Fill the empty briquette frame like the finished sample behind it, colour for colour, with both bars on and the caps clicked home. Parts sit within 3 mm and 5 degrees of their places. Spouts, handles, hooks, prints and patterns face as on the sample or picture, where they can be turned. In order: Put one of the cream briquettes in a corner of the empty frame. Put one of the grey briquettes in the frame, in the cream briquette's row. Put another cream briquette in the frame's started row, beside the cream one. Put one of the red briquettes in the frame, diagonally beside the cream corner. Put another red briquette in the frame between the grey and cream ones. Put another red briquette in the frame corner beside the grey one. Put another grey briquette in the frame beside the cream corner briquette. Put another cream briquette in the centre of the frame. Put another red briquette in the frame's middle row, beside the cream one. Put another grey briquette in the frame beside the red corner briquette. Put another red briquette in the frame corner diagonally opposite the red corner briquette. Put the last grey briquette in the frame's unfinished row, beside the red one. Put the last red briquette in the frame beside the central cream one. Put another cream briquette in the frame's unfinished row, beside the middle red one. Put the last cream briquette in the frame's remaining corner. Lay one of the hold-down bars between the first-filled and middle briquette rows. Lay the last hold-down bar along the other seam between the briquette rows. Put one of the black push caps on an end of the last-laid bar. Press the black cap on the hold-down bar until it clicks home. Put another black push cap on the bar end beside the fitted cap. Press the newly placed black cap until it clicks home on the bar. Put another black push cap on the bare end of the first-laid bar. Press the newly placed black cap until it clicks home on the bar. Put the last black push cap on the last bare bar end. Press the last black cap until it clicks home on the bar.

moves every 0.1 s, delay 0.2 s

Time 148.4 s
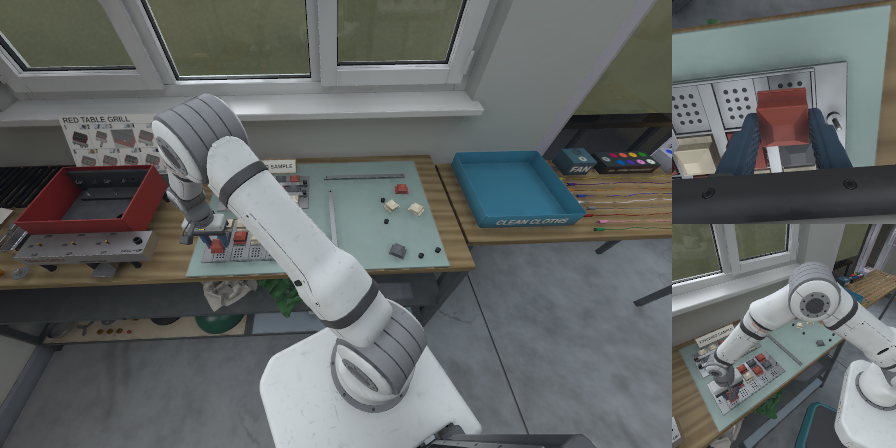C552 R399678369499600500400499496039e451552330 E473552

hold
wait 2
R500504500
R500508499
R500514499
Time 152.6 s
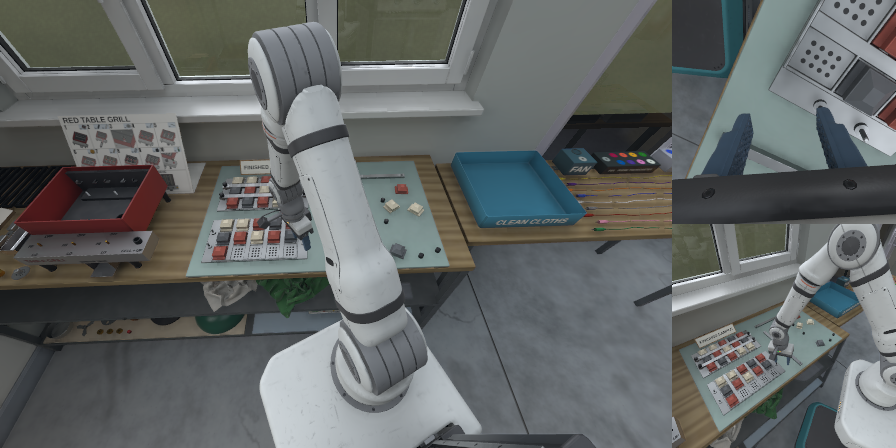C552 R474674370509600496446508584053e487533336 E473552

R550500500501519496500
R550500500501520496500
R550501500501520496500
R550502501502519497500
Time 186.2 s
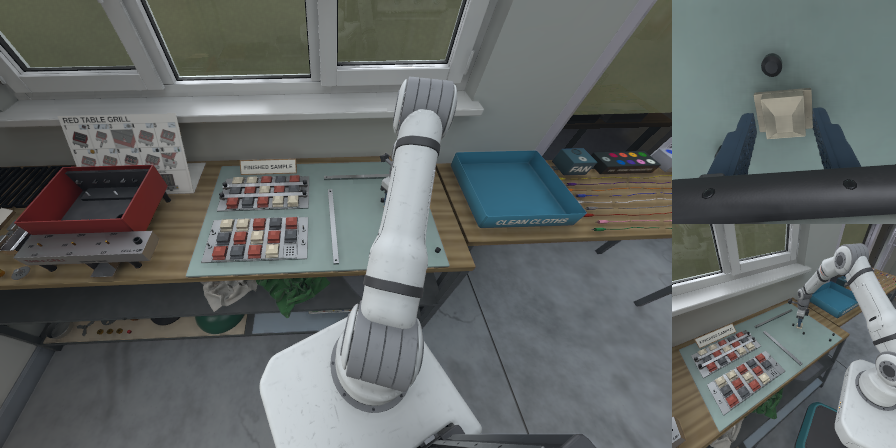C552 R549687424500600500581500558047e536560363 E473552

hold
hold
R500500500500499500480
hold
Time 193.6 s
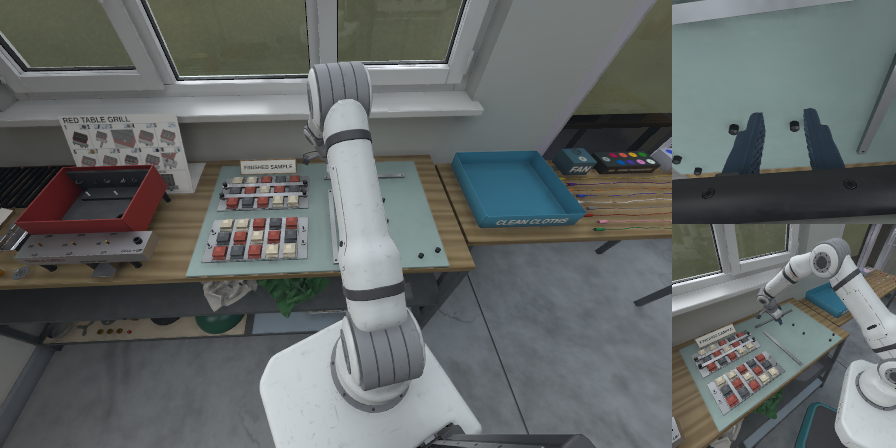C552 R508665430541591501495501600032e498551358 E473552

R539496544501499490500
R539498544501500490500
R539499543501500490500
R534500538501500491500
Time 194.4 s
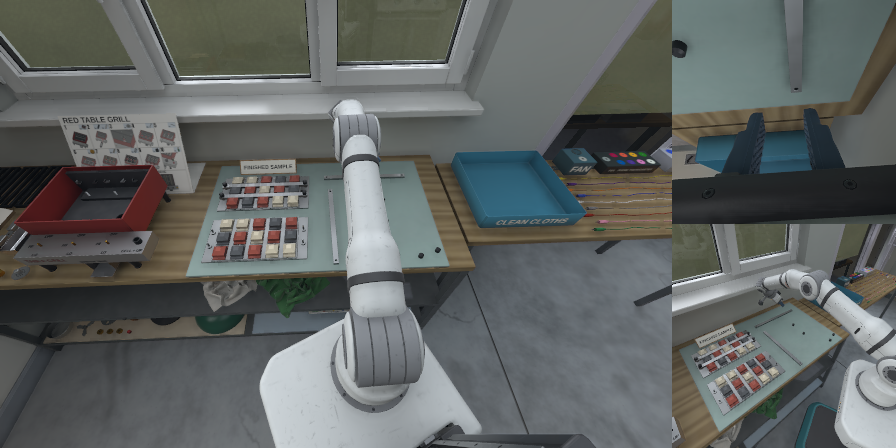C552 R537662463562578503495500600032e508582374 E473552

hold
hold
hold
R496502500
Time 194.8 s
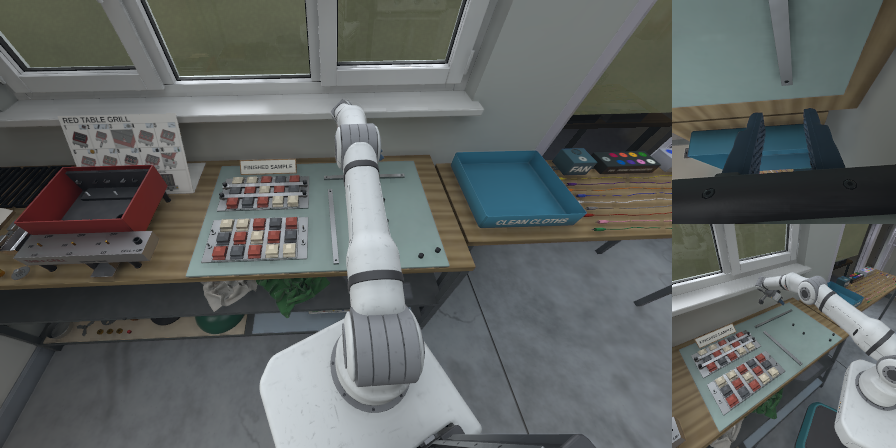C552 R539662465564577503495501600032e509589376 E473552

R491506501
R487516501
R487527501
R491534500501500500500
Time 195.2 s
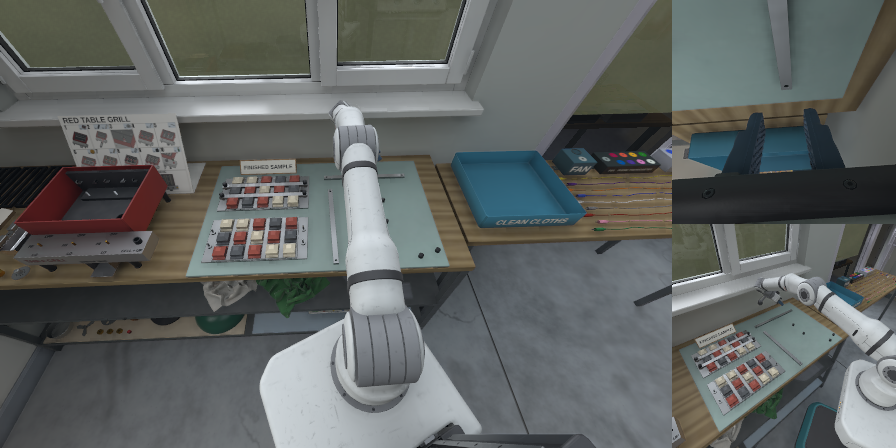C552 R536665466564577503495500600032e507591377 E473552

R494537500
R497534500
R498530500
R500523500
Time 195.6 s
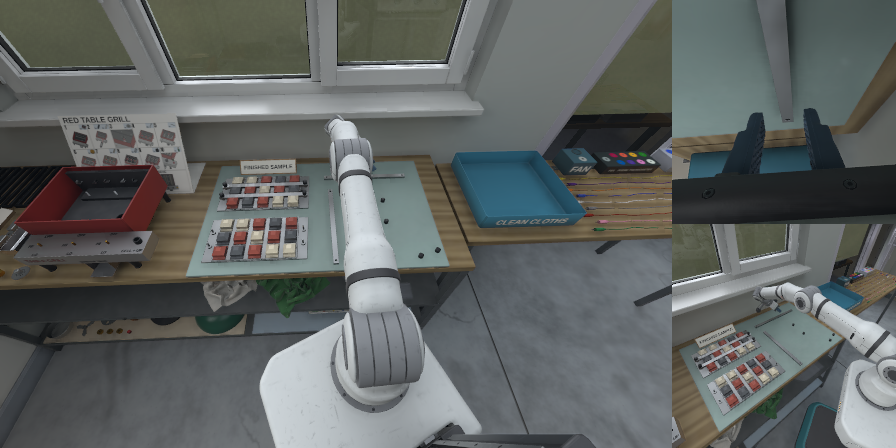C552 R533680466564576503495500600032e505602378 E473552

R500518500
R500512500
R500508499
hold
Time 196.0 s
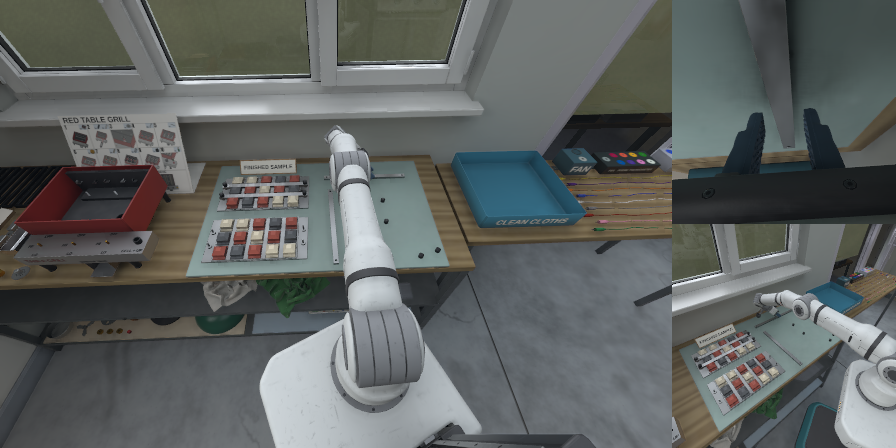C552 R533688466564576503495500600032e505609378 E473552

hold
hold
R500500500500500500476
hold
hold
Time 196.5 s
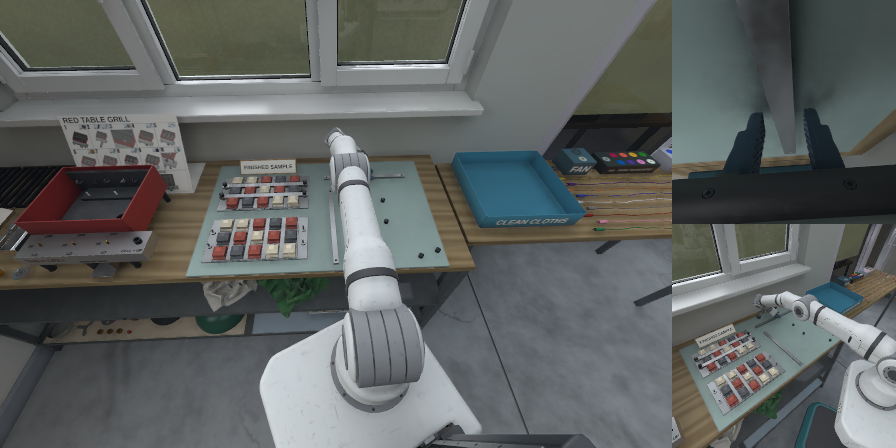C552 R533689466564576503495500600032e505610378 E473552

hold
hold
hold
hold
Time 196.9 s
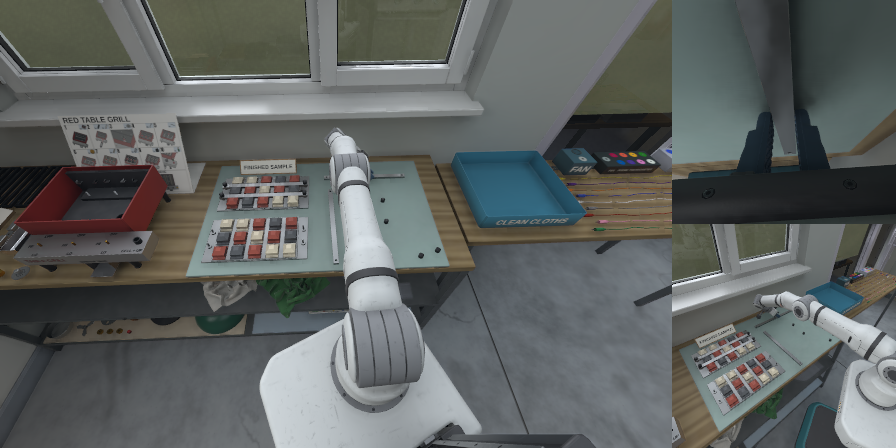C552 R533689466564576503495500600018e505610378 E473552

hold
R500494500
R499487500
R496476497
R489469492
R476470483
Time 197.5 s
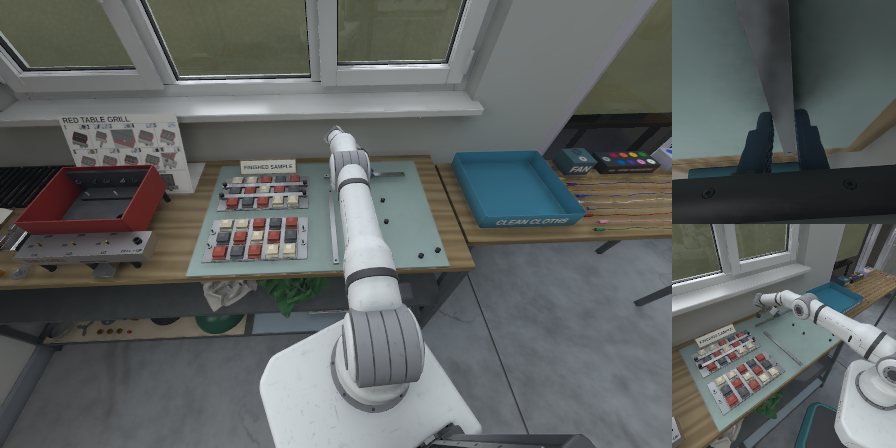C552 R533684465564576503495500600017e505605378 E473552

R464478473
R456486467
R455490467
R455492467
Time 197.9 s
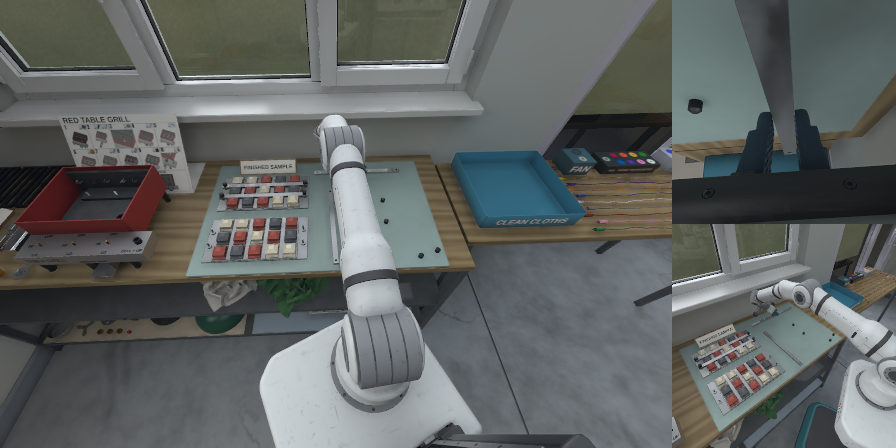C552 R520675456564576504495499600017e498585374 E473552

R454493466
R454494466
R454494466
R454495466
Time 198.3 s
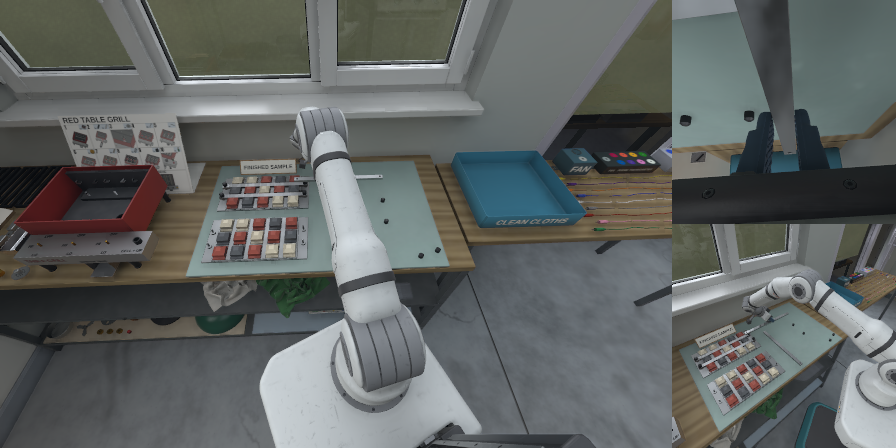C552 R501672442564576504495499600017e487574368 E473552

R454495466
R454496466
R455496467
R455498467
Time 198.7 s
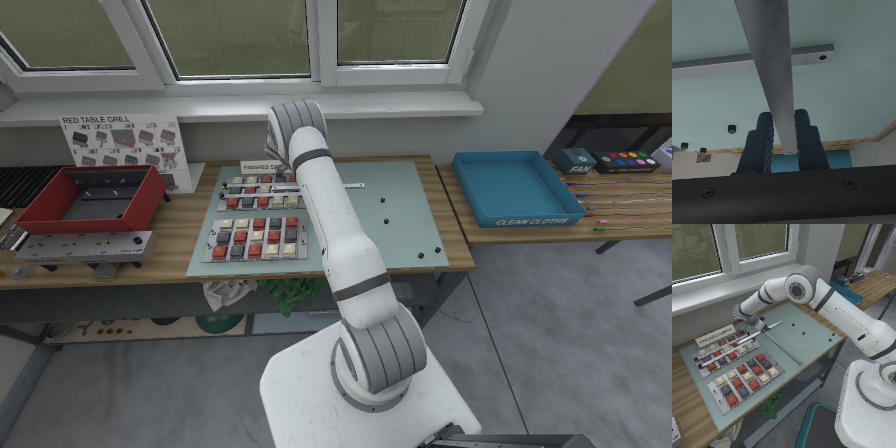C552 R485671429564576504495500600017e479569363 E473552

R454499466500500501500
R454500466
R455502466
R456503468500500500500
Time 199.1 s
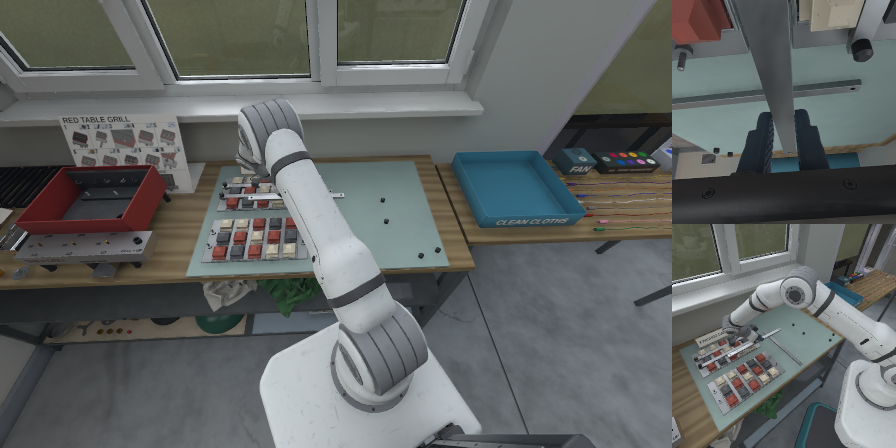C552 R466670415564577504495499600017e468565355 E473552

R458504470
R462504472
R467504475
R472504479
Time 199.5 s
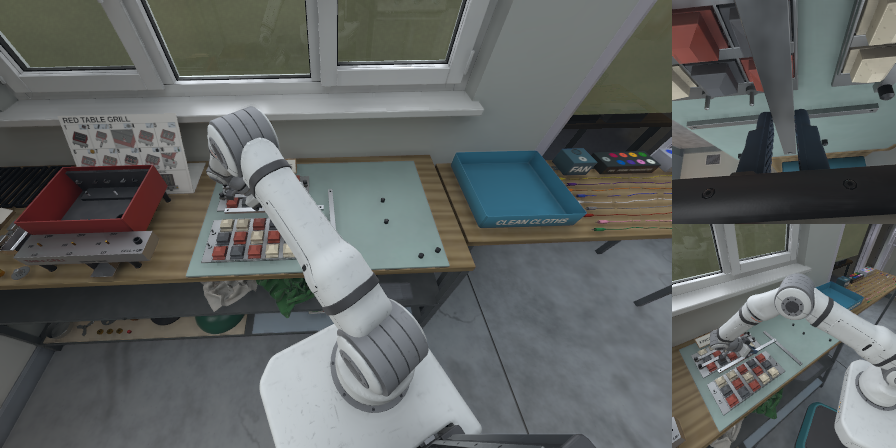C552 R448672402564577504495499600017e458566348 E473552

R477505483
R483508487
R489510492
R495508496
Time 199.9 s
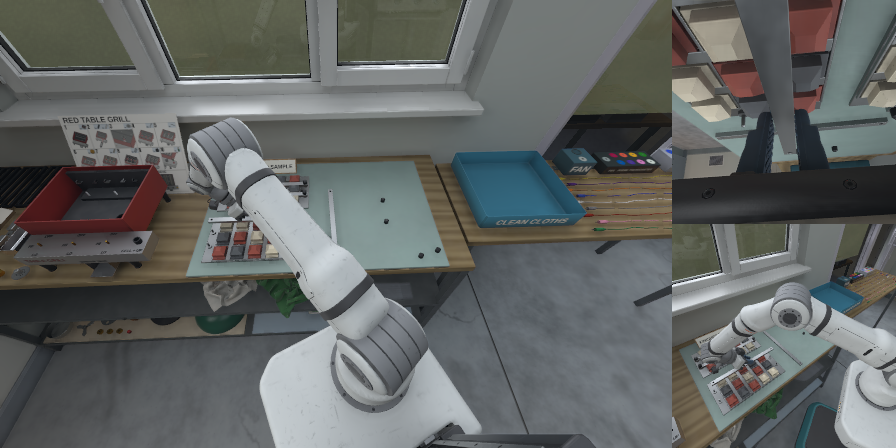C552 R437674393564577504495499600017e450569343 E473552

R499505499
R501503500
hold
hold
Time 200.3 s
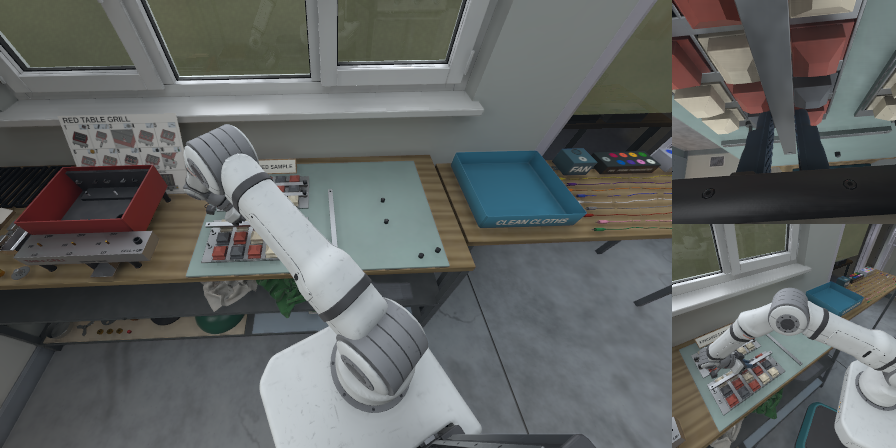C552 R435677392564577504495499600017e448571343 E473552

hold
R499503500
R498508499
R498511499
R499511500
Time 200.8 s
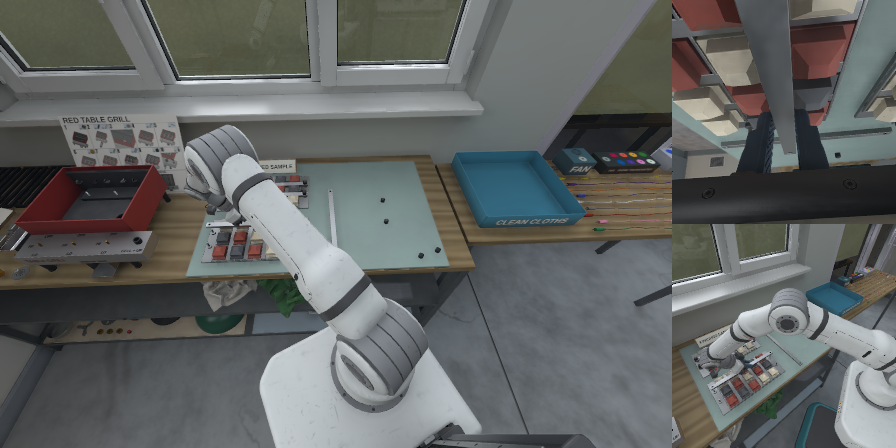C552 R435679392564577504495500600017e448573343 E473552

R500510500
R500508500
R500505500
R500503499
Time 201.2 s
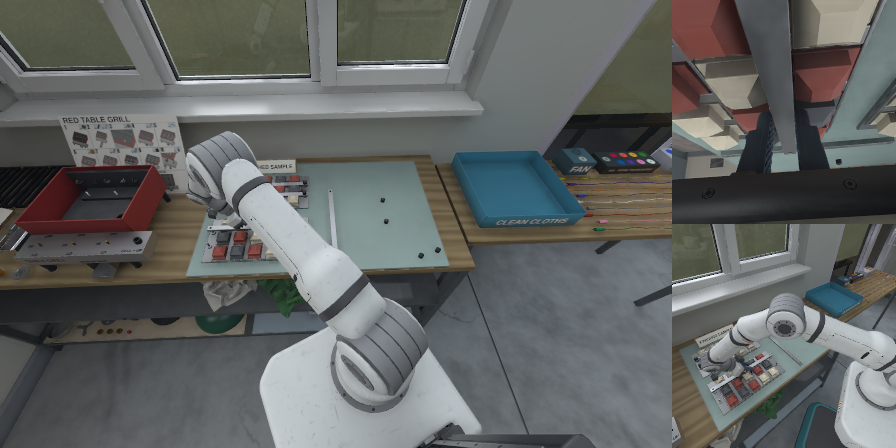C552 R435683392564577504495500600017e447576344 E473552

hold
hold
R500499500
hold
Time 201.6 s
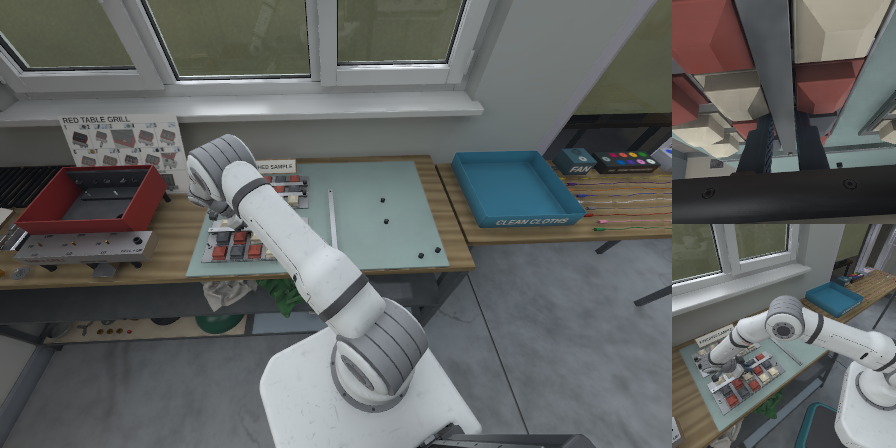C552 R435685392564577504495499600017e447576344 E473552

R500499500501500500510
R500499500501500500505
hold
hold
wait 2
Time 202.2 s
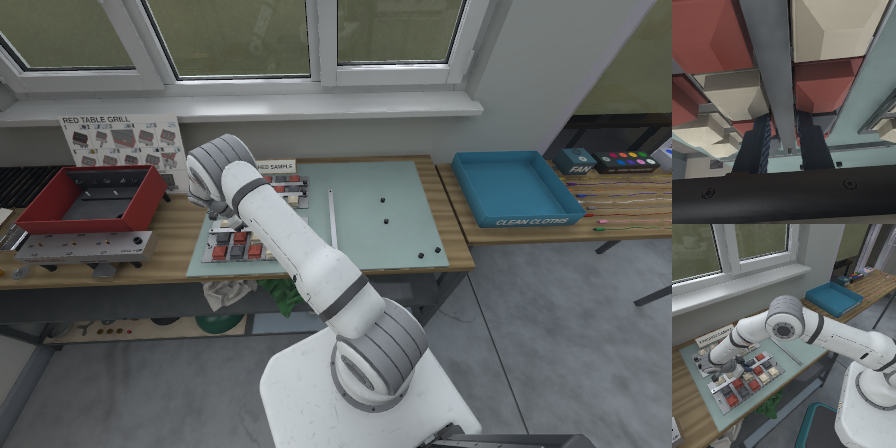C552 R435684392564577504495499600022e447576344 E473552

R501495500
R502489500
R506483499501504502500
R512481498501509504500
R519483498502513505500
R523486498503516506500
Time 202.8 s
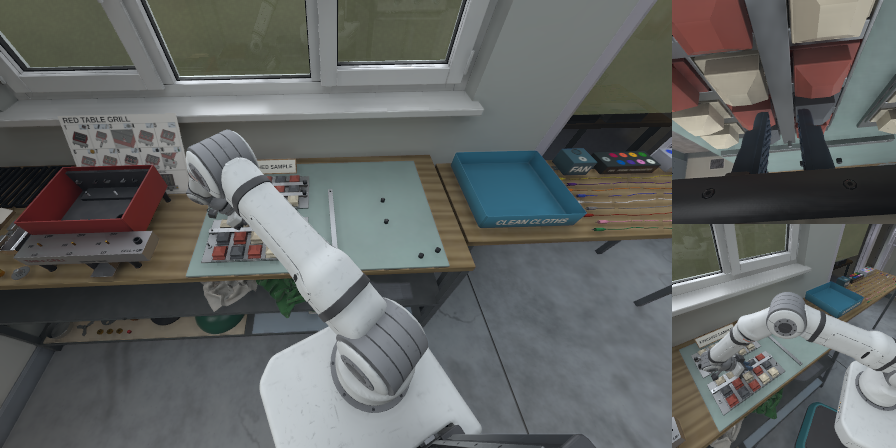C552 R436681392563577504497498600022e448573343 E473552

R525489498502518507500
R525490498502518507510
R525491498501519505500
R525492498501519504500
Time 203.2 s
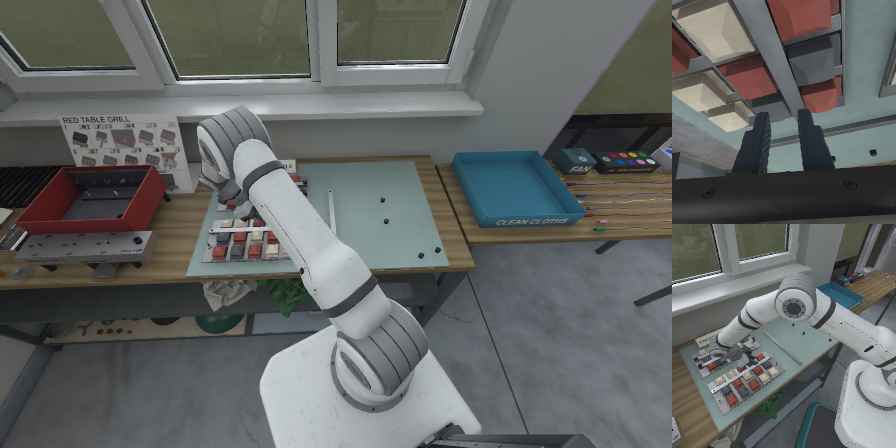C552 R446674392555583491522496598022e459561346 E473552

R525492498500519504500
R525492498500519504500
R525492497500519503500
R525492498499519502500
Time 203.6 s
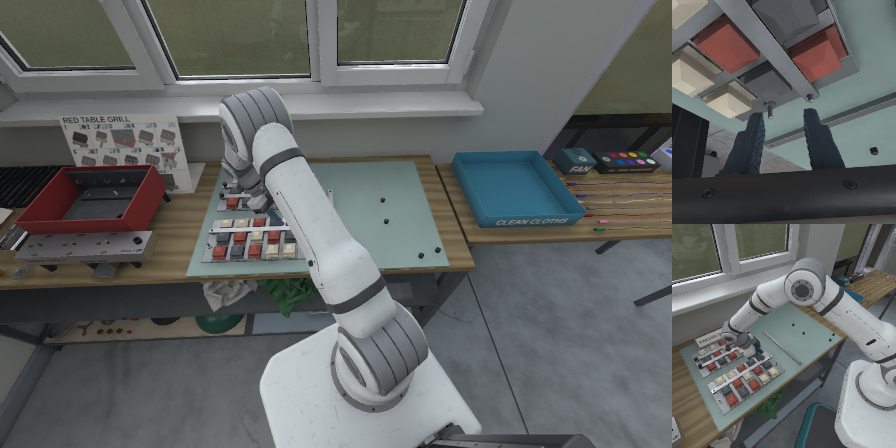C552 R456671391545587479547497588032e469555349 E473552

R525493498498519502500
R525493498498519502500
R525493497498519501500
R524493497497519500500
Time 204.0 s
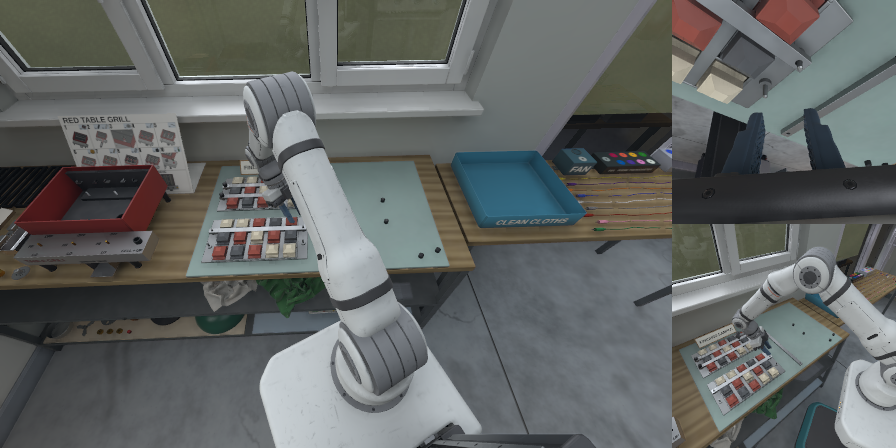C552 R466668390534588466569500572032e479552351 E473552

R524494498496519499500
R525495499496519499500
R525495498495519498500
R525495498495518498500
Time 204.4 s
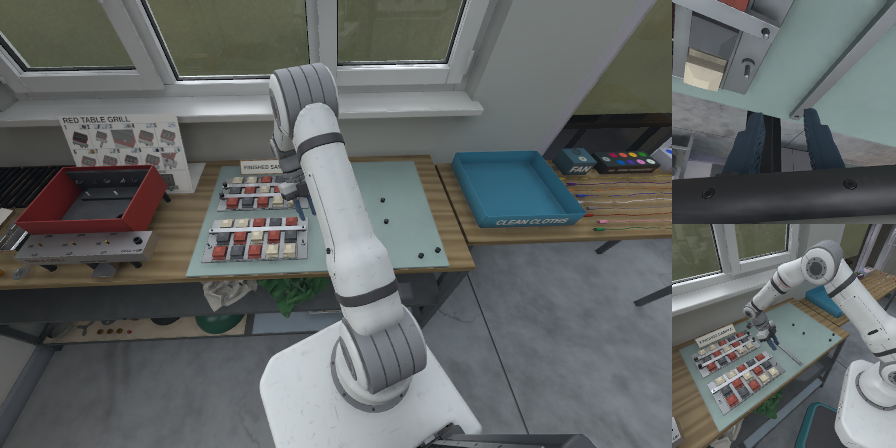C552 R475666389525586456585503553032e486550354 E473552

R524495498494518497500
R524496498494517497500
R522497498494515497500
R519497498494513497500
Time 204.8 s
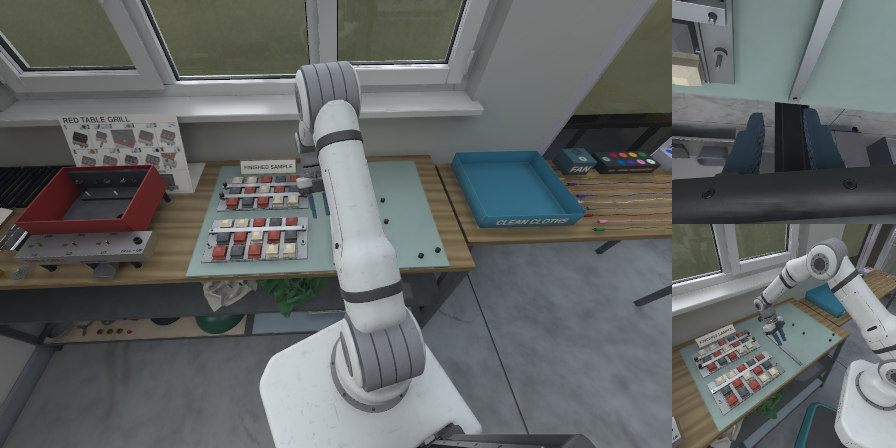C552 R486664389513581443597503526032e497552358 E473552

R513498499496509497500
R507499499498506498500
R503499500
hold
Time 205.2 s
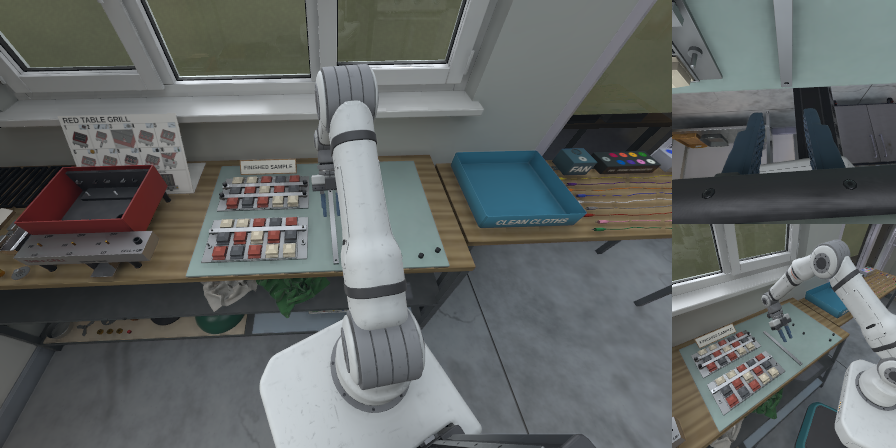C552 R493663388506577437600500510032e502553360 E473552

hold
hold
R500502504
R500505508
R499516512499500500500
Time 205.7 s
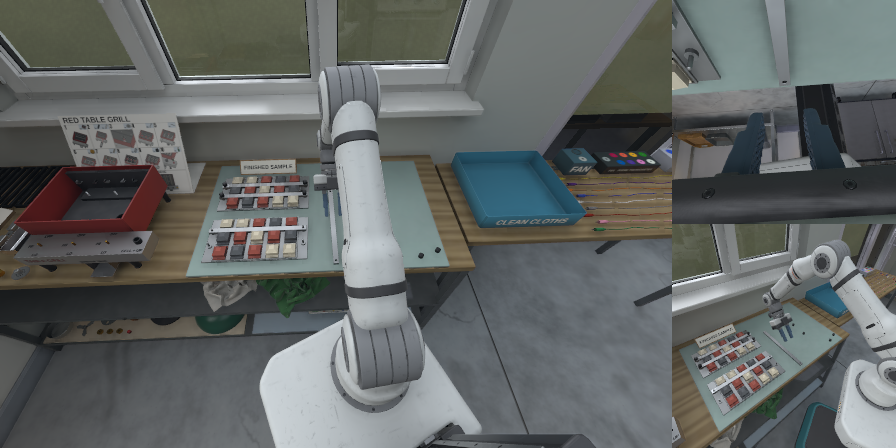C552 R494663388505577436600500508032e502554360 E473552

R499526513
R500535511
R500537506
R500534502
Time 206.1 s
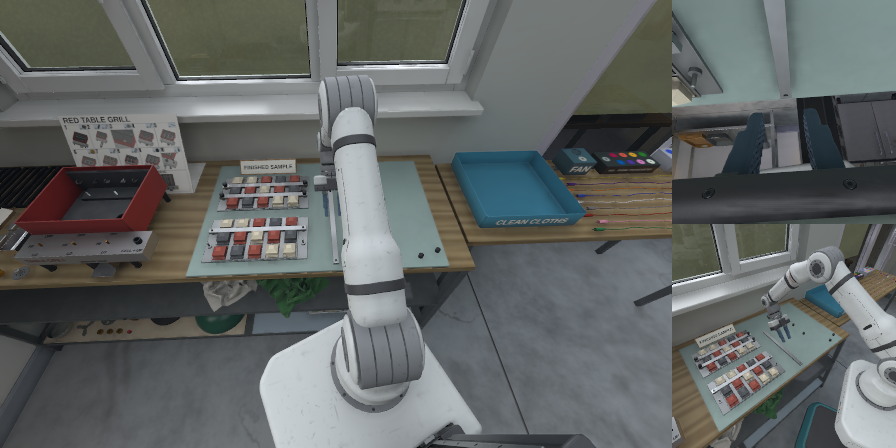C552 R493670393505576435600500508032e502563366 E473552

R500530501
R500524500
R500518500
R500512500
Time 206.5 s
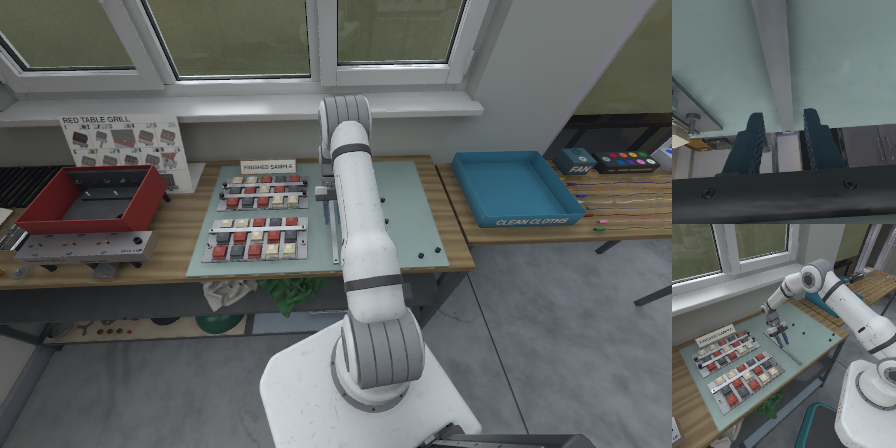C552 R493684394505576435600500508032e501573370 E473552

R500507500
R500503500
R500501500
R500500499500500500476
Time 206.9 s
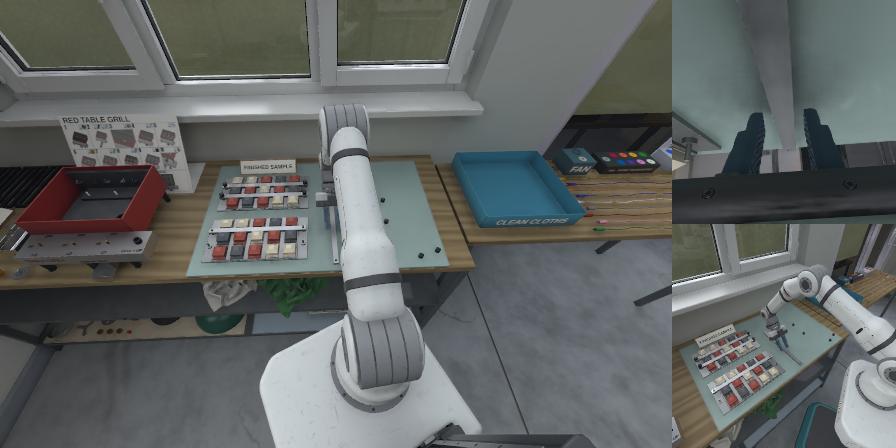C552 R493689395505576436600500508032e501575371 E473552

hold
R500500500
hold
hold
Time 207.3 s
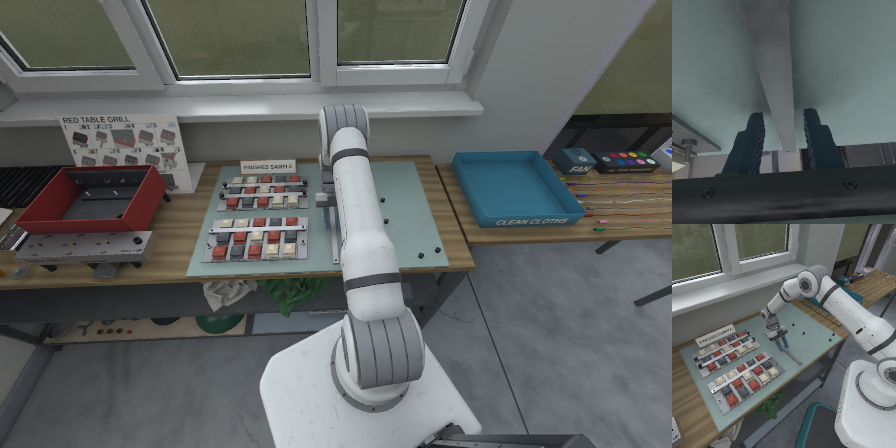C552 R493689394505576435600500508028e501575371 E473552

hold
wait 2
R500494500
R500488500
R497478499502497501500
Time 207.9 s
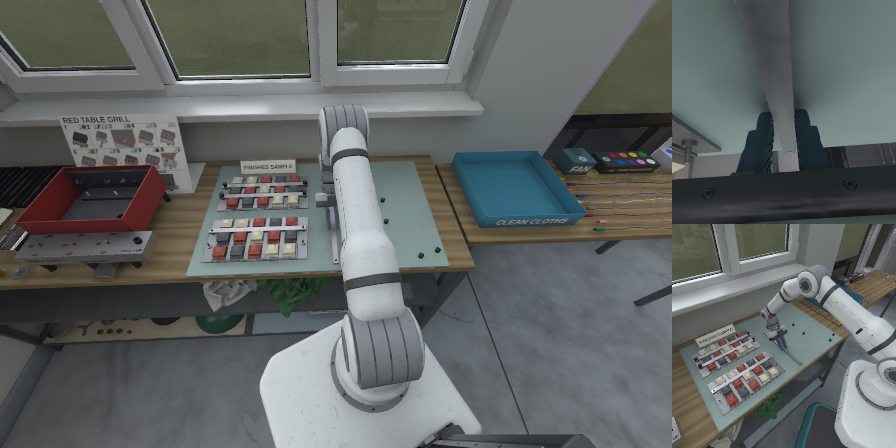C552 R493688394505576435600500508017e501575371 E473552

R493472498503494501500
R485473496505490502500
R479481494506486503500
R476488493506483504500
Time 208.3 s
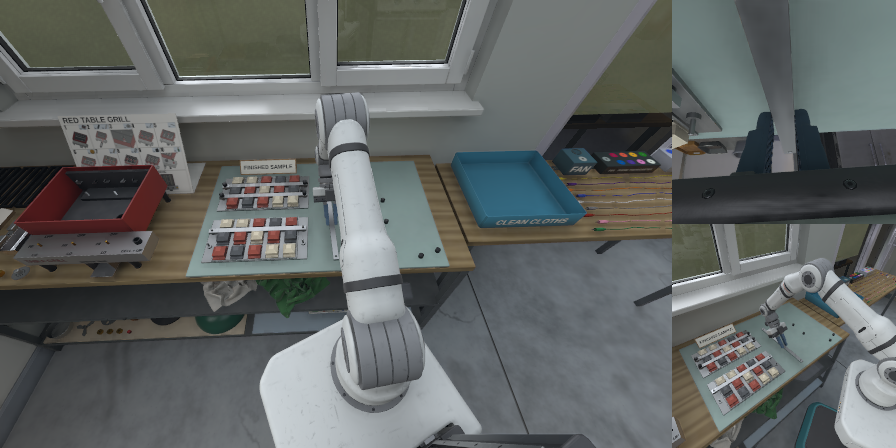C552 R490679394509579439599501516017e498566367 E473552

R476492493505482503500
R477494493505482503500
R477495494505482502500
R476496494505482502500
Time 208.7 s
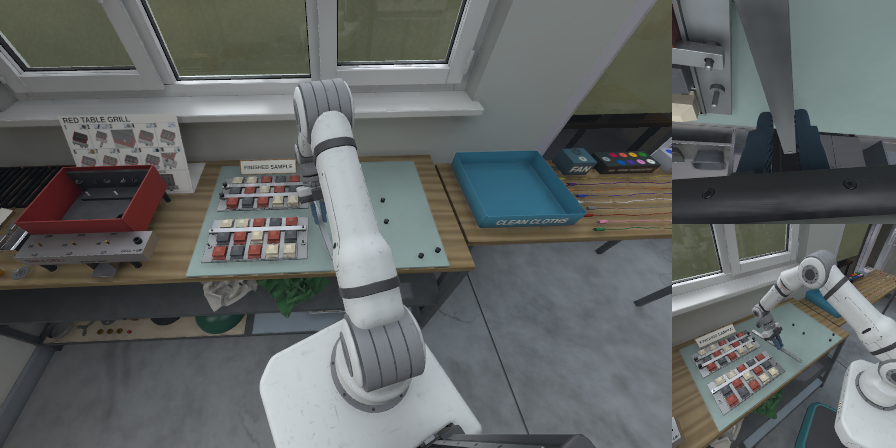C552 R481675391520584449591503540017e489558360 E473552

R476497493504481501500
R476497493503481501500
R476496493503481500500
R476497494503482499500
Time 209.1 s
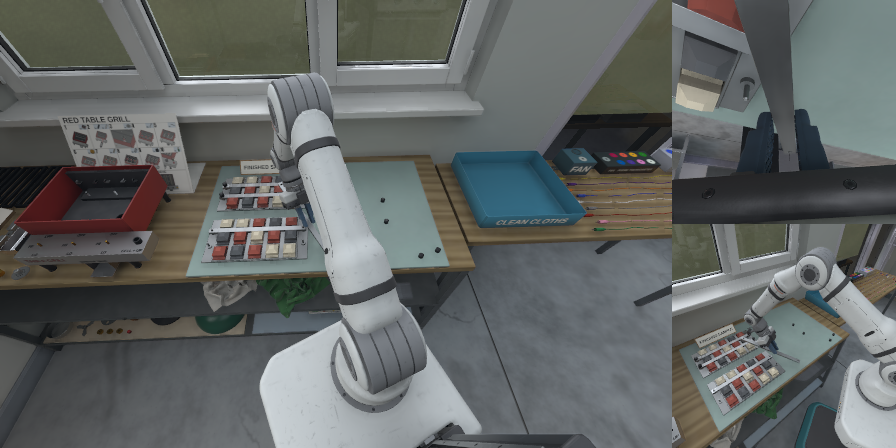C552 R471674388530587461577502564017e480554354 E473552

R476497494502481499500
R476497494501481498500
R476497493501481498500
R476498493500482497500
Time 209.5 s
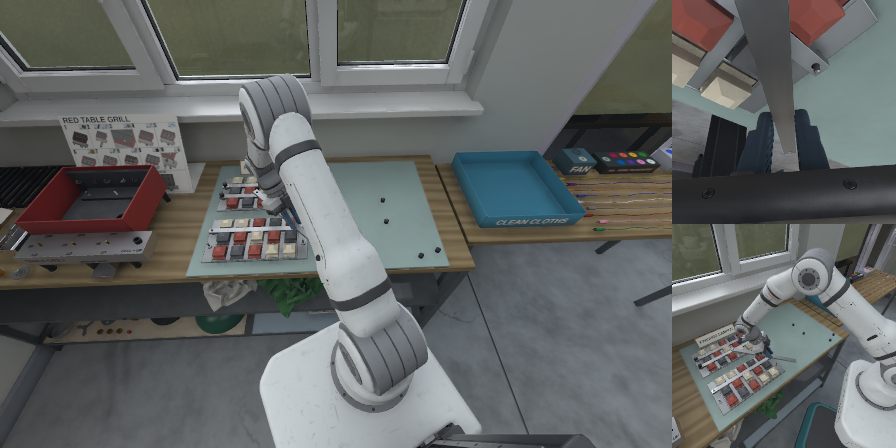C552 R461673385541587473557498582017e471553348 E473552

R476499494500482497500
R476500494499482496500
R477500493499482495500
R478500493499482495500
